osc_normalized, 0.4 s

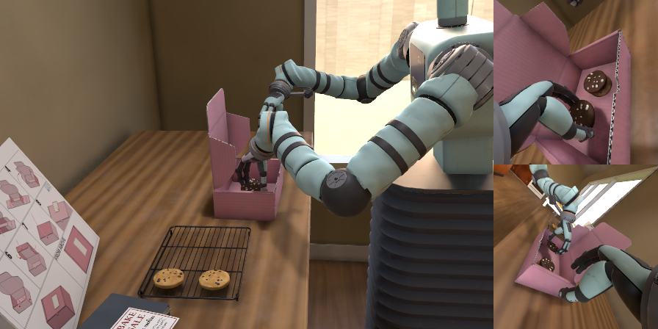R 466 -179 945, 14 34 -93, 35 86 37, 40, tips 13 13 105, 18 65 106, 3 66 105. L 486 39 862, 0 0 -100, -74 68 1, 52, tips 12 -7 105, 18 -71 105, 4 -73 105. Base. Camera 327 1194 1378, 14 -92 -37, -99 -14 -3

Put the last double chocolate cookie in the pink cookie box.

[0.001, 0.002, 0.000, 0.000, 0.000, 0.000, 0.01, 0.000, 0.000, 0.000, 0.000, 0.000, 0.000, 0.000, 0.000, 0.000, 0.036, -0.013, -0.249, 0.000, 0.000, 0.000, 0.08, 0.000, 0.000, 0.000, 0.000, 0.000, 0.000, 0.000, 0.000, 0.000, 0.000, 0.000, 0.000]
